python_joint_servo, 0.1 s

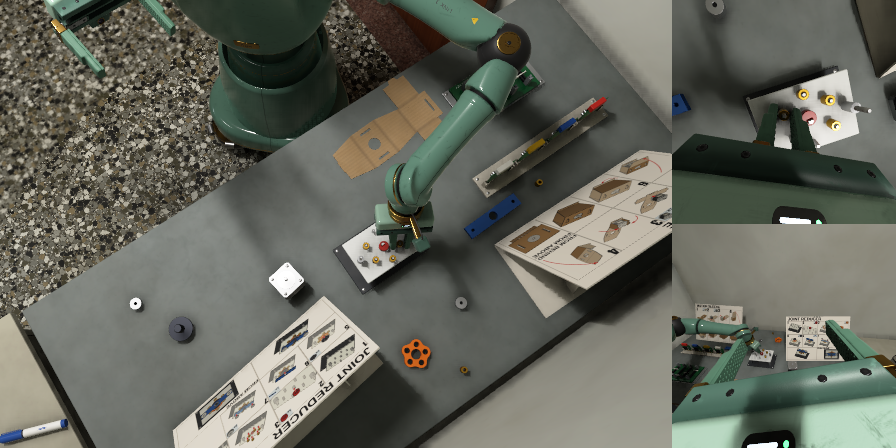R joints 112 44 -49 135 -131 70 20, 440 -32 519, 60 78 -14, 79 -57 22, 110. L joints 99 71 -99 102 -131 75 31, 559 420 72, 32 8 -94, 25 -97 0, 19. Torso joints 202. Base. Camera 806 327 1241, -22 -4 -98, -18 98 0
right.servo_j([1.947, 0.772, -0.848, 2.359, -2.290, 1.225, 0.357])
right.gripper.move(0.110)
left.servo_j([1.722, 1.236, -1.722, 1.779, -2.289, 1.303, 0.533])
left.gripper.move(0.019)
torso.move(0.202)
base.move(0.000, 0.000, 0.000)

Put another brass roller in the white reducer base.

left.servo_j([1.736, 1.238, -1.718, 1.783, -2.287, 1.329, 0.528])
left.gripper.move(0.028)
